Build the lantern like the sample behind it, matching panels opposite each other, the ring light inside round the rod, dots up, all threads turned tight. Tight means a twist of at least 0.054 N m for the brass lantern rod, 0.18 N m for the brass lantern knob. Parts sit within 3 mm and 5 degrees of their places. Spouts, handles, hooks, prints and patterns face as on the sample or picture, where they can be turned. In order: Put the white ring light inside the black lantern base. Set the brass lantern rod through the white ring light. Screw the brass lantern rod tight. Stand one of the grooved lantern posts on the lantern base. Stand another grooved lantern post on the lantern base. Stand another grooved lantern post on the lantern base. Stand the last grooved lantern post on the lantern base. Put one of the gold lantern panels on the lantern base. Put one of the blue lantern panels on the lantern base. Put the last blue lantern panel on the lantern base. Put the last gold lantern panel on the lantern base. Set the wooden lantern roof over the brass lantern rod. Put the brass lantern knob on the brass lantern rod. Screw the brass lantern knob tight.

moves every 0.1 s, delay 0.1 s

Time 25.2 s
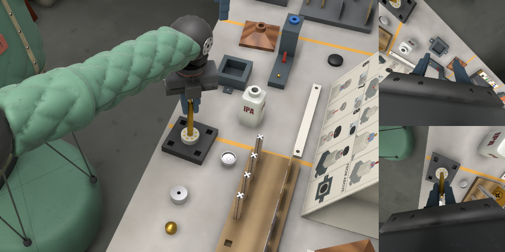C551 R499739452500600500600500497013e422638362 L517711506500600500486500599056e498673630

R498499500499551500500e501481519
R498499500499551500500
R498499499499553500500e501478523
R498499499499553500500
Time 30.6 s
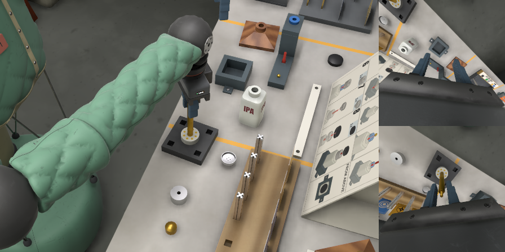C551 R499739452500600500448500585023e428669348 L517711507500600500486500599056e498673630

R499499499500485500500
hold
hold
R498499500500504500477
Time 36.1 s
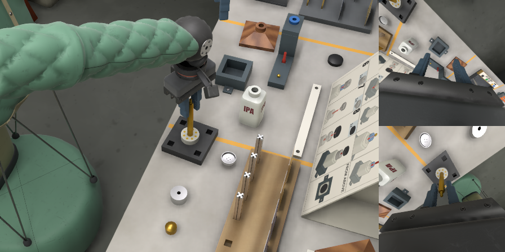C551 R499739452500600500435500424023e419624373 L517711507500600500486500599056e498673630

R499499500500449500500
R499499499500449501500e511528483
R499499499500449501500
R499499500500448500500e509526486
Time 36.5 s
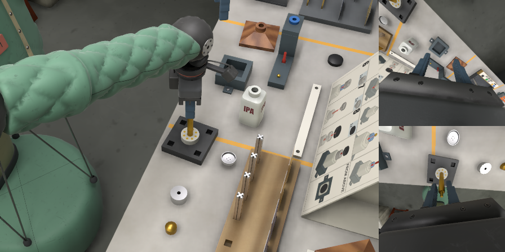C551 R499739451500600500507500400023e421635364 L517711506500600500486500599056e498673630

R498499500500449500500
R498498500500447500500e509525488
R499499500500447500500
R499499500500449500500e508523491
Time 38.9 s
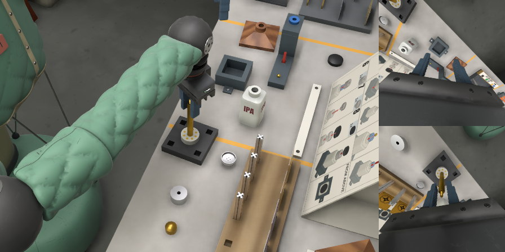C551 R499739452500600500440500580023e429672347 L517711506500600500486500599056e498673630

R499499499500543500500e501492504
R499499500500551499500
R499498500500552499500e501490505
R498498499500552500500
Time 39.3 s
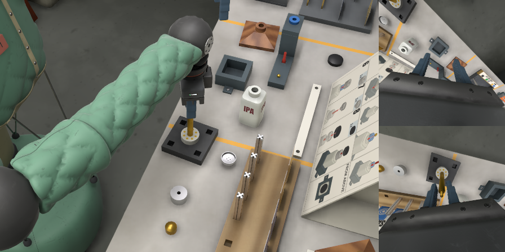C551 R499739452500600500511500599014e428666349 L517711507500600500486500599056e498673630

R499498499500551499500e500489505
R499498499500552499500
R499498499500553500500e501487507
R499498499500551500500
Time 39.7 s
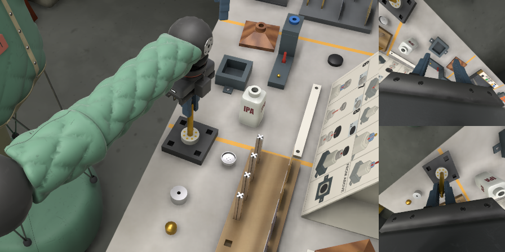C551 R499739452500600500572500570013e427662350 L517711507500600500486500599056e498674630

R498498500500551499500e501486509
R499498499500552500500
R499498499500553500500e500485509
R498498499500551499500
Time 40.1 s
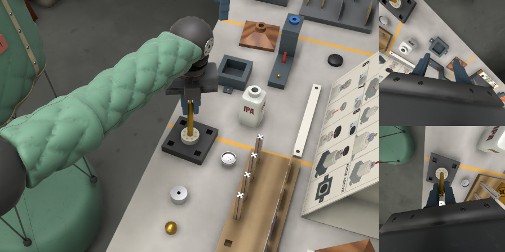C551 R499739452500600500599500489013e425653354 L517711506500600500486500599056e498674630

R498498499499552499500e501484511
R498498499499552500500e501482512
R498498499500551499500
R498499499499551499500e501483514
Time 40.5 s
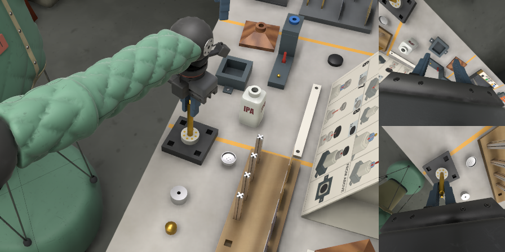C551 R499739452500600500563500422013e423645358 L517711507500600500486500599056e498673630

R498499499499552500500e501480516
R498499499499552500500
R498499499499551500500e501480518
R498499499499552500500
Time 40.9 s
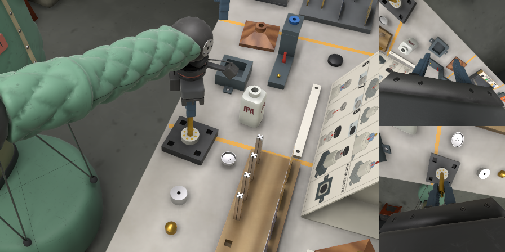C551 R499739452500600501489501401013e421635364 L517711507500600500486500599056e498673630

R498499499499551500500e501478522
R498499499499551500500
R498499499499552500500
R498499499499552500500e501477528
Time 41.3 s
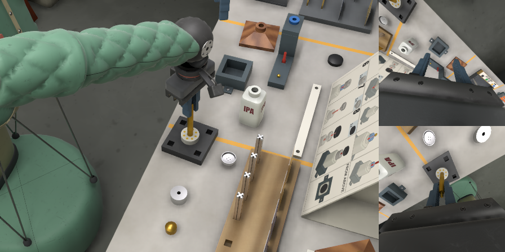C551 R499739452500600500428500430013e420627371 L517711507500600500486500599056e498673630

R498499499499552500500
R498499499499552500500
R498499499499548500500
R498499499499529500500
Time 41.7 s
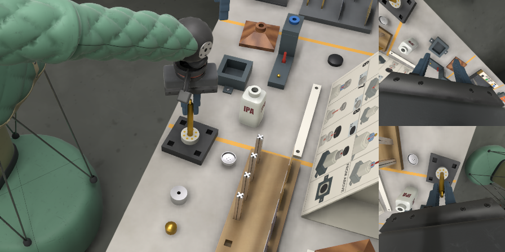C551 R499739452500600501400500510013e417613386 L517711507500600500486500599056e498673630

R498499499499510500500
hold
hold
R498499499499496500510
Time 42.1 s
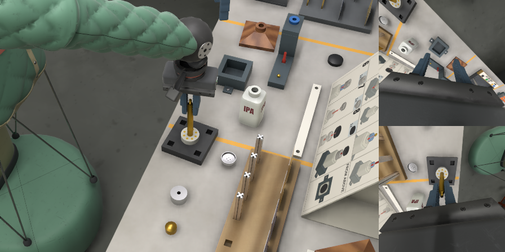C551 R499739452500600500402500519013e416611387 L517711506500600500486500599056e498673630

R498499500499489500500e511517485
R498499500499474500500e513531469
R499499498500459500500
R500499498500451500500
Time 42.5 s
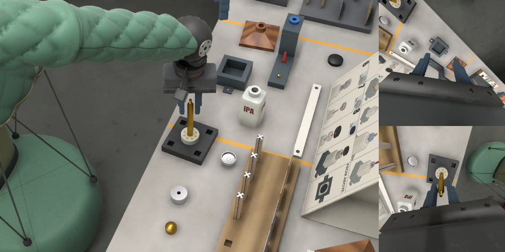C551 R499739451500600500402500481023e418620377 L517711506500600500486500599056e498673629

R499498500500449500500
R499499501500448500500e512529479
R499499500500449500500
R499498500500447500500
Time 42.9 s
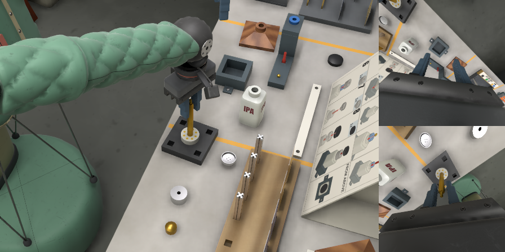C551 R499739452500600500435500424023e420629369 L517711507500600500486500599056e498673630

R499499499500447501500e510529484
R499499499500448501500
R498499500500448500500
R498499500500448500500e509524488
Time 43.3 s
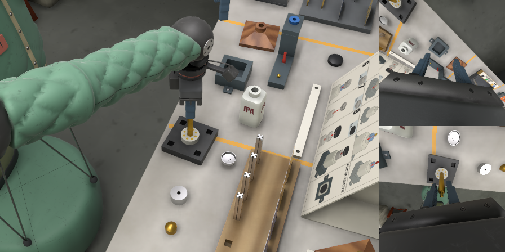C551 R499739451500600500510500400023e422640361 L517711506500600500486500599056e498674630

R499499500500449500500
R499499500500449500500e508523491
R499499499500448500500
R499498500500448500500e508522492
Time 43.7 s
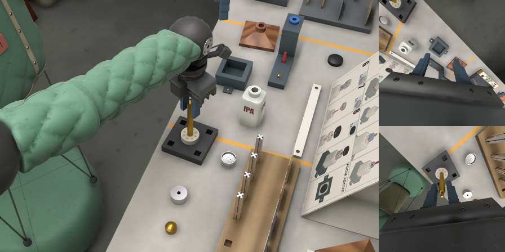C551 R499739452500600499577499436023e424649356 L517712507500600500486500599056e498674630

R499499499500449501500
R499499499500449501500e507520494
R498499500500449500500
R498498500500448500500e506519495
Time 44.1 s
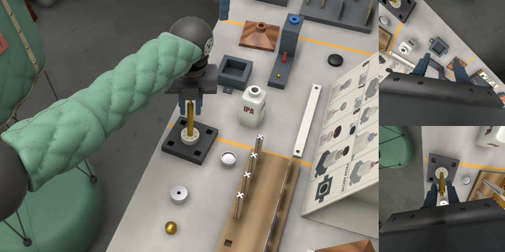C551 R499739452500600500598500519023e426658352 L517712507500600500486500599056e498674630

R499499499500448500500
R499499500500449501500e507518496
R499499500500449501500
R499499500500448500500e506517497
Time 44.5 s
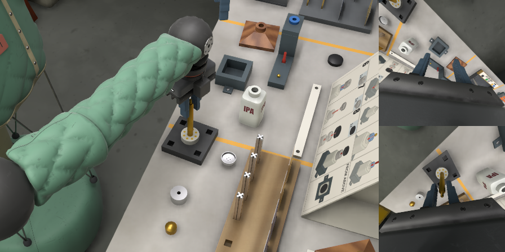C551 R499739452500600500555500583023e428665349 L517711506500600500486500599056e498673630

R499499499500448500500
R498498499500449500500e505515498
R499499499500448500500
R499499500500449500500
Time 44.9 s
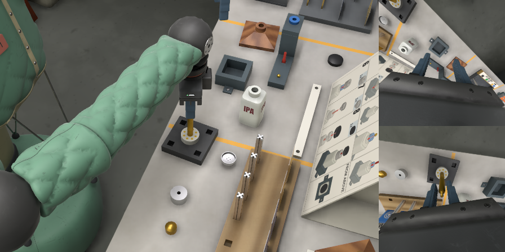C551 R499739451500600500480500598023e428671348 L517711507500600500486500599056e498673630

R499499500500451500500e506515499
R499498500499468500500
R498498500499489500500
R498499500500498500500
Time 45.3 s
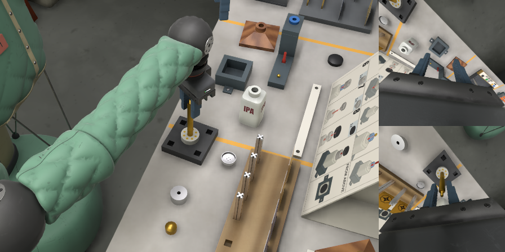C551 R499739452500600499437501577023e429674347 L517711506500600500486500599056e498673630

hold
R499499499500501500477
R499499499500504500500
R499499500500509500500
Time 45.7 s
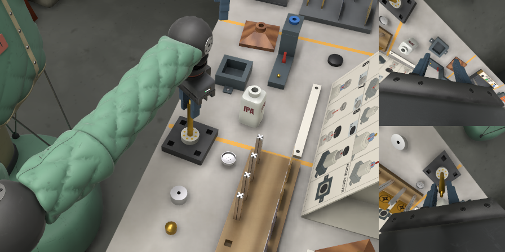C551 R499739451500600500438500578023e429674347 L517711506500600500486500599056e498673630

R499498500500525500500
R499498500500542499500e500492503
R498499499501550499500
R498499499501551499500e500490505
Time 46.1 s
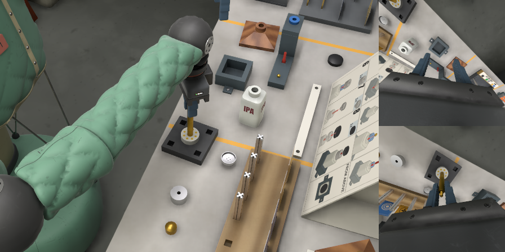C551 R499739452500600500488500599013e428671348 L517711507500600500486500599056e498674630

R498499499500552500500
R498499500500553500500e501488506
R498499500500552500500
R498499500500551500500
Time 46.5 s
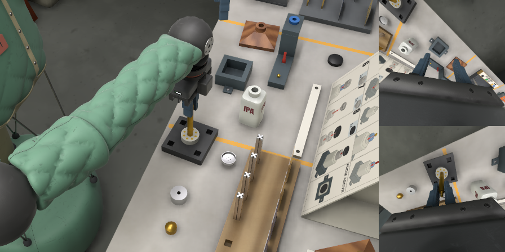C551 R499739451500600500562500579013e427664350 L517711506500600500486500599056e498673630

R498499500500553500500e501489506
R498499500500551500500
R498499500500551499500e501487508
R498499500500552499500
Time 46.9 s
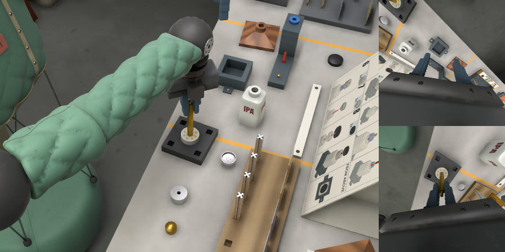C551 R499739451500600500598500520013e426660351 L517711506500600500486500599056e498673630

R499499500500551500500e502487509
R499499500500551500500
R498499500500552499500e501485511
R499499500499552499500
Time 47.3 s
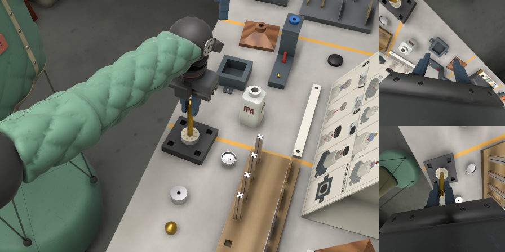C551 R499739452500600500578500437013e424650355 L517711506500600500486500599056e498673630

R499499500499552500500e501484511
R499500500500552500500
R499500499500551500500e501482514
R499500499499553499500
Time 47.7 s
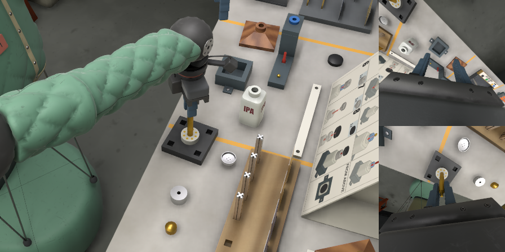C551 R499739452500600501511501401013e423642360 L517711506500600500486500599056e498673630

R499500499499553500500
R499500499500552500500e501482517
R498500499499551500500
R499500499499551500500
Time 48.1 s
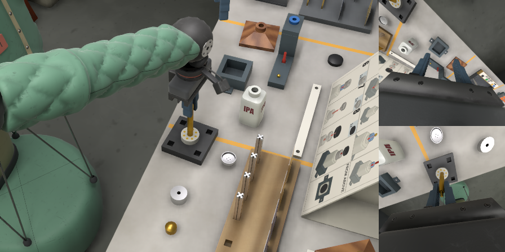C551 R499739452500600500437500422013e421632367 L517711507500600500486500599056e498673630

R498500499499553500500e501478524
R498500499499551500500
R498500499499551500500
R498500499499549500500e502478530
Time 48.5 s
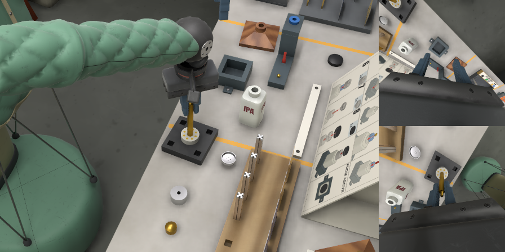C551 R499739452500600501400500490013e418621376 L517711507500600500486500599056e498674630

R498500499499532500500
R498500499499512500500
hold
hold
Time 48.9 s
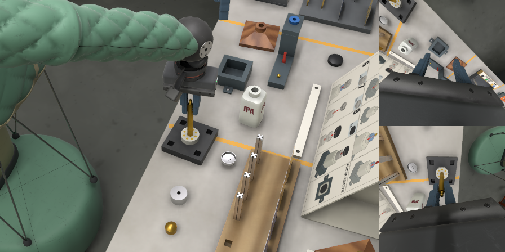C551 R499739452500600501402500520013e417616382 L517711507500600500486500599056e498673630

R499499499500500500500
hold
hold
hold
R498499499500495500510
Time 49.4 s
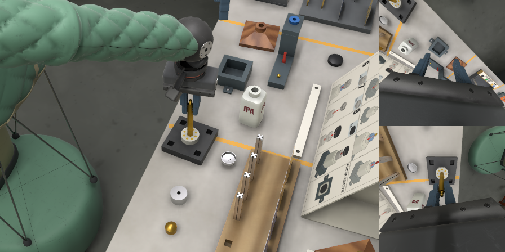C551 R499739452500600501402500520013e417616382 L517711507500600500486500599056e498673630

R498500499499488500500
R498500499499472500500
R499498500500457500500
R499499499500450500500
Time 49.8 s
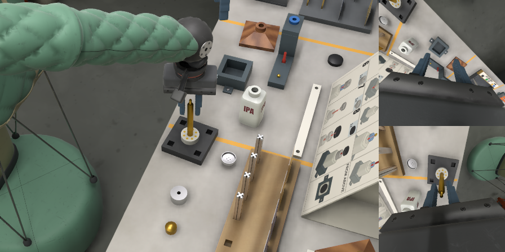C551 R499739452500600500401500489023e419622375 L517711507500600500486500599056e498673630

R499499499500449500500
R499499500500448500500e511529481
R499499500500447500500
R498498500500449500500
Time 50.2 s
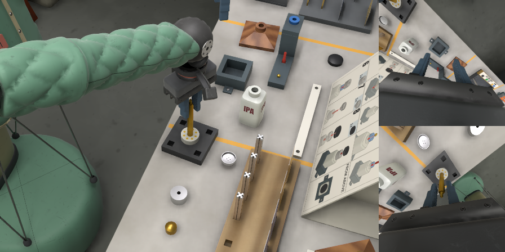C551 R499740451500600500431500428023e420631367 L517711506500600500486500599056e498674630

R498498500500448500500e510527485
R499499500500449500500
R499499499500448500500e509525488
R499499499500448501500
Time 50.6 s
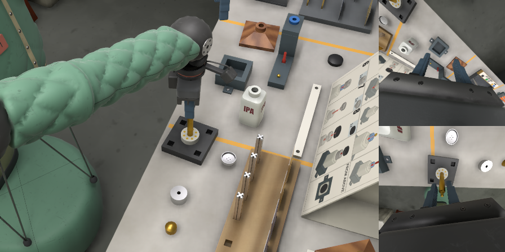C551 R499739452500600500511500401023e423643359 L517711507500600500486500599056e498673630

R499499500500448501500
R499499500500448500500e508523491
R499499499500448500500
R498499500500447500500e507521493
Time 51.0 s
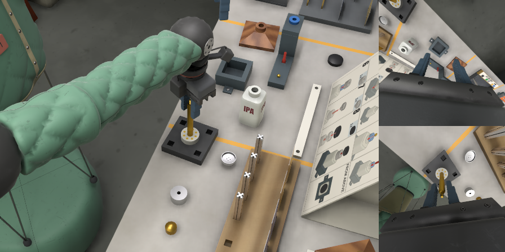C551 R499739452500600500579500438023e425652354 L517711506500600500486500599056e498673630

R498499500500449500500
R499498500500448500500e507520494
R499499499500449501500
R499499499500448501500e507519496
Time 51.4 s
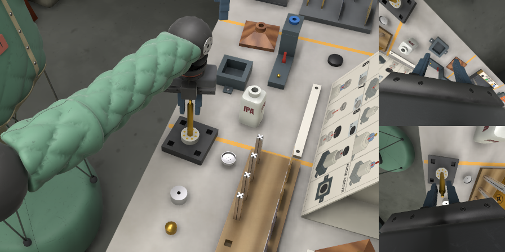C551 R499739452500600500599500511023e426659351 L517711506500600500486500599056e498673630

R499499500500447500500
R498499500500449500500e506518496
R498499499500449500500
R499498499500448500500e506517497
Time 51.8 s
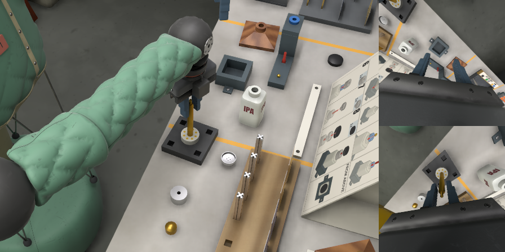C551 R499739452500600500562500579023e427666349 L517711506500600500486500599056e498673630

R499499499500452500500
R499499500500470500500
hold
hold
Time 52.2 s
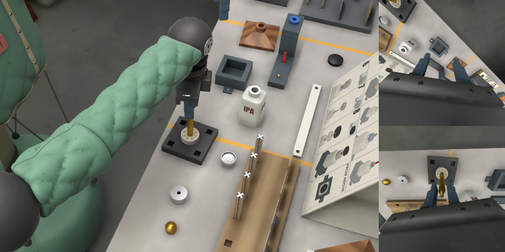C551 R499739451500600500511500599023e428670348 L517711506500600500486500599056e498673630

R499498500500500500500
hold
hold
R499499499500504500477
R499500499500511500500
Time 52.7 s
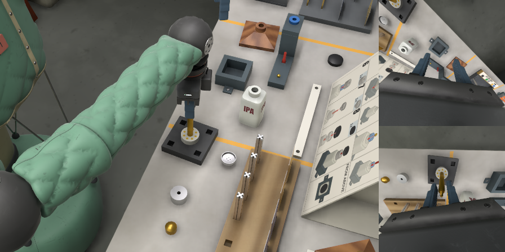C551 R499739452500600500510500600023e428670348 L517711507500600500486500599056e498673630

R498500500500527500500e502495504
R498500500500543500500
R498500500500550499500e501490505
R498500500500551499500
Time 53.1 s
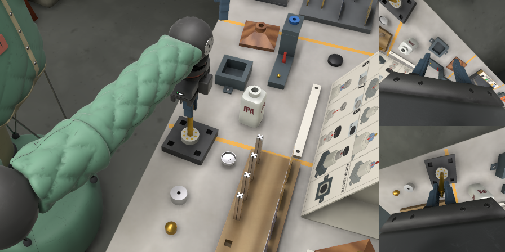C551 R499739452500600500555500583013e427665349 L517711506500600500486500599056e498673630

R498500500500551500500e501488507
R498501500500552500500
R498501500500552500500e501488507
R498501500500552500500
